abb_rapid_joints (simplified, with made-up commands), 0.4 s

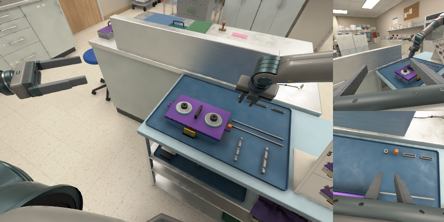R joints 106 26 -124 101 -110 60 94, 710 -154 97, 43 -8 -90, -18 -98 0, 34. L joints -24 48 53 124 122 -58 139, 448 436 306, 72 -69 -7, -69 -72 4, 128. Torso joints 758. Base. Camera 128 27 600, 62 21 -76, 32 -95 0
T_ROB_R: MoveAbsJ [106.0,25.7,-123.7,101.4,-109.6,60.3,94.1], v10, fine, tool0;
T_ROB_R: g_MoveTo 34.4;
T_ROB_L: MoveAbsJ [-24.4,48.1,52.7,124.0,122.2,-57.9,139.1], v10, fine, tool0;
T_ROB_L: g_MoveTo 128.0;
Set_torso [758.3];
Set_base [0.0,0.0,0.0];

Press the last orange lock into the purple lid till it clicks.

T_ROB_R: MoveAbsJ [101.2,23.9,-122.8,80.8,-102.5,54.4,75.7], v300, fine, tool0;
T_ROB_L: MoveAbsJ [-24.4,48.1,52.7,124.0,122.2,-58.0,139.1], v10, fine, tool0;
